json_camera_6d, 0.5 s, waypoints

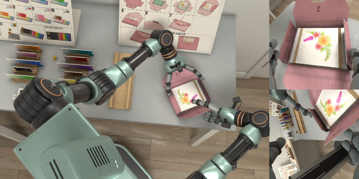R 261 77 1215, -72 -17 67, 53 50 69, 107, tips 0 -63 145, 12 62 147, -12 61 147. L 210 -19 1315, 45 77 46, -87 48 6, 126, tips 0 75 145, 12 -74 146, -12 -74 147. Base. Camera 1308, 0 -30 -95
{"right": {"position": [0.261, 0.077, 1.215], "rotation": [0.447, -0.853, 0.271, 0.525, 0.495, 0.692], "gripper": 0.107, "thumb": [0.000, -0.063, 0.145], "index": [0.012, 0.062, 0.147], "middle": [-0.012, 0.061, 0.147]}, "left": {"position": [0.210, -0.019, 1.315], "rotation": [0.171, 0.428, -0.888, -0.875, 0.480, 0.063], "gripper": 0.126, "thumb": [0.000, 0.075, 0.145], "index": [0.012, -0.074, 0.146], "middle": [-0.012, -0.074, 0.147]}, "base": [0.000, 0.000, 0.000]}

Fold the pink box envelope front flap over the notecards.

{"right": {"position": [0.262, 0.077, 1.215], "rotation": [0.447, -0.853, 0.271, 0.525, 0.495, 0.693], "gripper": 0.107, "thumb": [0.000, -0.063, 0.145], "index": [0.012, 0.062, 0.147], "middle": [-0.012, 0.062, 0.147]}, "left": {"position": [0.218, -0.017, 1.334], "rotation": [0.253, 0.386, -0.887, -0.892, 0.448, -0.059], "gripper": 0.126, "thumb": [0.000, 0.075, 0.145], "index": [0.012, -0.074, 0.146], "middle": [-0.012, -0.075, 0.147]}, "base": [0.000, 0.000, 0.000]}
